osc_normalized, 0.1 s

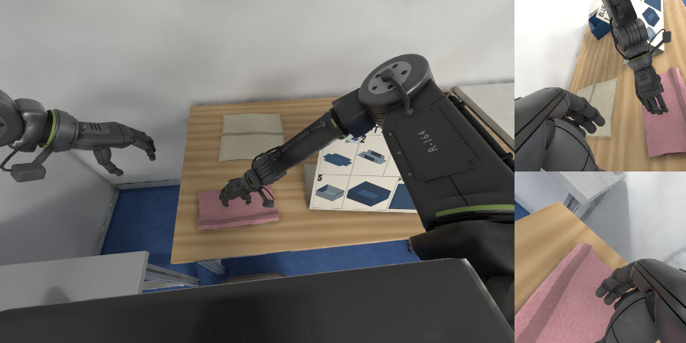R 386 34 55, 0 1 -100, 5 100 1, 55, tips 13 6 104, 18 73 105, 3 73 105, -11 73 103, -22 72 92. L 386 228 308, 0 0 -100, -53 85 0, 55, tips 13 -5 104, 18 -73 105, 3 -73 105, -11 -74 102, -23 -74 92. Base. Head -6 57. Camera 123 -5 648, 53 -6 -84, -10 -99 0

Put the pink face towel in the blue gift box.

[-0.001, 0.000, -0.057, 0.000, 0.000, 0.000, -0.36, 0.000, 0.000, 0.000, 0.000, 0.000, 0.000, 0.000, 0.000, 0.000, 0.000, 0.000, 0.000, 0.000, 0.000, 0.000, -0.007, 0.002, 0.039, -0.001, -0.003, -0.023, -0.38, 0.000, 0.000, 0.000, 0.000, 0.000, 0.000, 0.000, 0.000, 0.000, 0.000, 0.000, 0.000, 0.000, 0.000, 0.000, 0.000, 0.000, 0.000, 0.000, 0.000]
